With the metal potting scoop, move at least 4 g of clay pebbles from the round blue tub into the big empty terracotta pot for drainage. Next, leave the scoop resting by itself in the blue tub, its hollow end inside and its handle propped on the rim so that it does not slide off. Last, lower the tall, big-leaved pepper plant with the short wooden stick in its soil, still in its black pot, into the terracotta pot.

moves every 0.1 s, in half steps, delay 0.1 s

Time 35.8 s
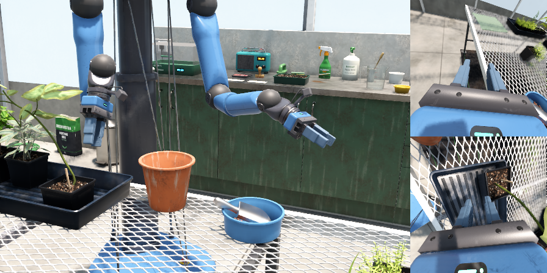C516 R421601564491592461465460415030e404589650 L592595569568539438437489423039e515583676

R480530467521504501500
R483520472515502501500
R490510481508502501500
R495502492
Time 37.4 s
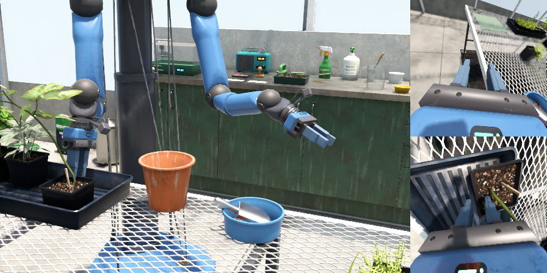C516 R413617550490596475464473411030e404586639 L592595569568539438437489423039e515583676

R499512497
hold
hold
R500500500500500500471
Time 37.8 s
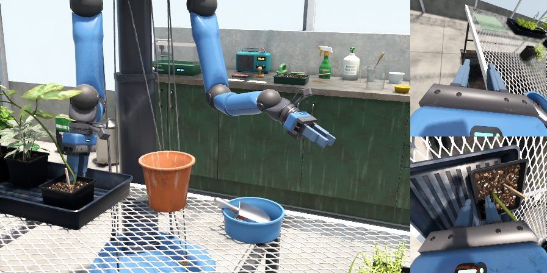C516 R413620549490596475464473411030e404586639 L592595569568539438437489423039e515583676

hold
hold
hold
hold
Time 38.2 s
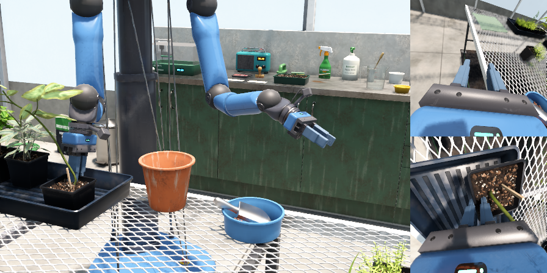C516 R413619549490596474464472411005e404586639 L592595569568539438437489423039e515583676

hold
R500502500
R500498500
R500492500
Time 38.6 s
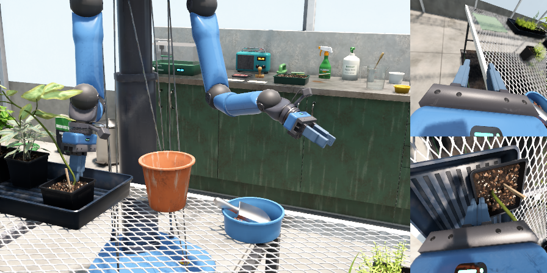C516 R413619549490596475464473411005e404586639 L592595569568539438437489423039e515583676

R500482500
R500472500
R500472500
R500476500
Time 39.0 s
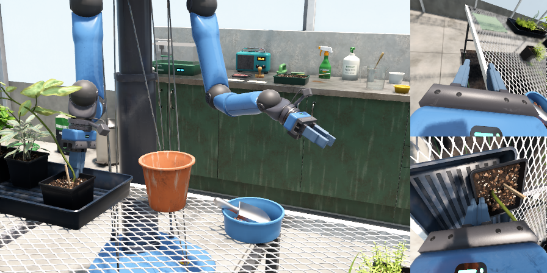C516 R413615549490596475464473411006e405586638 L592595569568539438437489423039e515583676

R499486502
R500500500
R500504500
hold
